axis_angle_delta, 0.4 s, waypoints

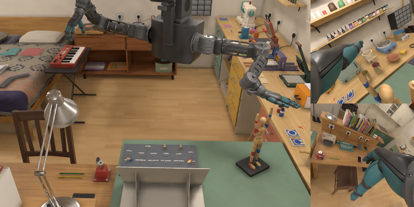R 478 -434 609, 0 0 -100, 100 0 0, 96, tips 15 -12 123, 21 106 124, 4 106 125, -13 107 122. L 317 769 360, 8 39 -92, 23 -90 -36, 30, tips 55 -104 74, 26 -144 97, 4 -154 101, -18 -144 98. Base. Camera 1711 886 1186, -73 -45 -52, -52 85 0

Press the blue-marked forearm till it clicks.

right position: 0.0 0.0 0.1; thumb: 0.0 0.0 0.0; index: 0.0 0.0 0.0; ring: 0.0 0.0 0.0
left position: 0.3 0.7 -2.6; rotation: 0.44 0.90 0.06 10.9; gripper: 3.1; thumb: 0.0 0.0 0.0; index: 0.0 0.1 0.1; middle: 0.0 -0.1 -0.1; ring: 0.0 0.0 0.0
base: 0.0 0.0 0.0
